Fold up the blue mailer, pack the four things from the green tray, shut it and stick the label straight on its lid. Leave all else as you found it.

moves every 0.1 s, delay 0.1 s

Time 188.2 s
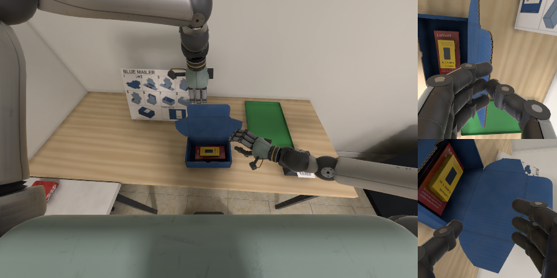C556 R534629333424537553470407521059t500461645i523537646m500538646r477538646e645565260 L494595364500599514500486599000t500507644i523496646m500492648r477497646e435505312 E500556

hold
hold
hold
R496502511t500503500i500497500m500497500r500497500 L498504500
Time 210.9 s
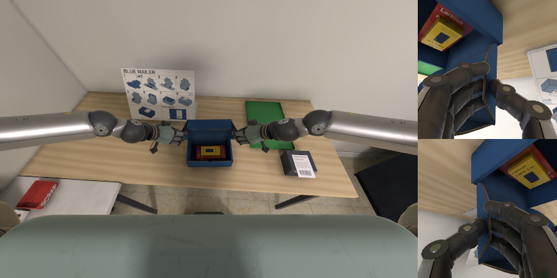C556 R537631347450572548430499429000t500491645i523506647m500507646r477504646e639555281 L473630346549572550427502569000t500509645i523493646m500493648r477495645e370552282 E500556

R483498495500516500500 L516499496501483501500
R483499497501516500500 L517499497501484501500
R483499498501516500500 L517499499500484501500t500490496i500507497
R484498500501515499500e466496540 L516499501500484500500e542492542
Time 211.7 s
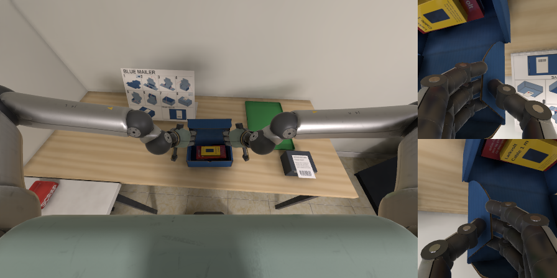C556 R528631346471572564408499460001t500490645i523507648m500508647r477502644e623556300 L482630345527572564407502537000t500509645i523490647m500492648r477497644e389551304 E500556

R499499499t500507497i500492496m500496498 L501500499500502501500t500492497i500507497m500507497
R503500500500496500500t500502499i500497499m500498499 L499500500500505501500t500497499i500502499m500502499
R507499500500492500500t500499500i500501500m500501500 L497500499500509501500t500501500i500499500m500499500
R509498498500489499500r500501500 L494499498500512500500r500499500
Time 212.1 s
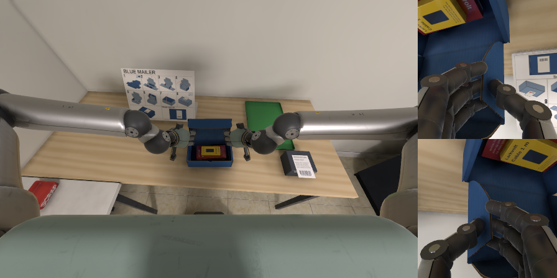C556 R529631346469572562410499457002t500489645i523507648m500509647r477502644e625557298 L481630345529572563409501541000t500509645i523490647m500491648r477497644e388551302 E500556

R510498498500488500500t500499500i500502500m500501500r500502500 L490499497500513500500t500501500i500499500r500498500
R512497498500487500500t500499500i500502500m500501500 L487497498500513500500t500501499i500498500m500499499
R515495498501486500500t500497500i500504500m500503500r500504500 L486496498500514499500t500503499i500496500m500497499r500496500
R516494499501485501500t500493500i500508500m500507500r500509501 L485494498500514499500t500507499i500493500m500492499r500492501
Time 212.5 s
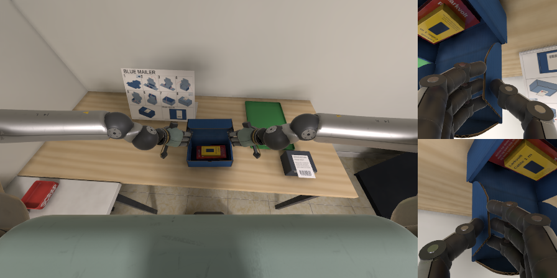C556 R533630346460572557418499443005t500487645i523509648m500510647r477504644e634556288 L478630345539572558417501555004t500512646i523489647m500490648r477495644e377552291 E500556

R517493499500485501500t500489499i500511499m500509500r500513502 L483493498500514500500t500511499i500490500m500490499r500488502
R518491499500487500500t500486499i500512499m500511500r500515502 L482490499500514500500t500514499i500489500m500489499r500485502
R518489500498489501500t500488500i500512499m500512500r500515501 L481489499498511498500t500512500i500488500m500489500r500485501
R513489503488499506500t500489500i500512500m500512500r500514501 L486488502488501493500t500511500i500488500m500489500r500486501
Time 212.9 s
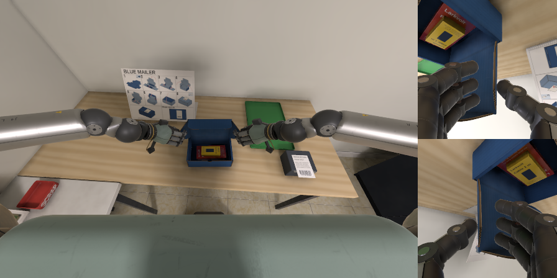C556 R541627345447571546433499426026t500476645i523520647m500520647r477517646e641554276 L470626344552572547432501573025t500523644i523479647m500480647r477482646e368551279 E500556

R508489507477510511500t500489500i500512500m500512500r500514500 L491489508478490488500t500510500i500488500m500489500r500487500
R506490510471514513500t500489500i500511500m500511500r500512500e494490514 L494490511472485486500t500511500i500488500m500489500r500488500e506490509
R506490511470515513500t500493500 L495490511471485486500t500508500i500493500r500492500
R505490510471515513500t500497500 L495490509471485487500i500497500
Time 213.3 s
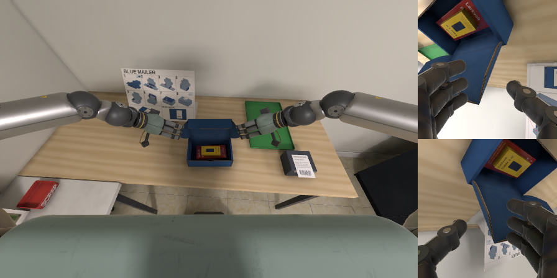C556 R545622348440575529428464441051t500464645i523533647m500533647r477533647e641551276 L466622347560574531426536557050t500534645i523465647m500467647r477467646e368547277 E500556

R503492508471515513500t500499500r500502500 L496491507471485486500
R501494507472515513500 L498493507472485486500i500501500
R498496508472515513500 L501496507472485486500
R495500507471515513500 L505500507472485486500
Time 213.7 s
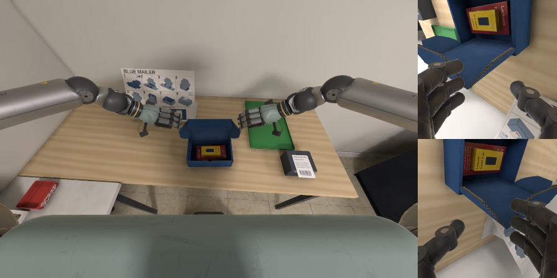C556 R546619352431571514428435476055t500463645i523536647m500536647r477535647e638550281 L465619350569571515428565522055t500537645i523463647m500464647r477464647e369547280 E500556

R492503506471515513500 L508503507472485487500e508510515
R490504505471515513500 L511503506472485486500e509511512
R488504504474514512500 L512504504474486487500e507517511
R483504501485509508500 L516504501484491492500e507515509
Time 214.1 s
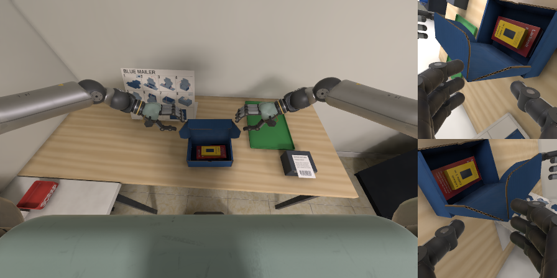C556 R542620355418558500445422530056t500463645i523536647m500536647r477536647e635555286 L469619354582557503446579470056t500537645i523464647m500464647r477464647e373551285 E500556

R478503499 L521504499e508508512
R478503498e492503510 L522504499
R480503499500500500500 L519504500
R484504499 L516503499
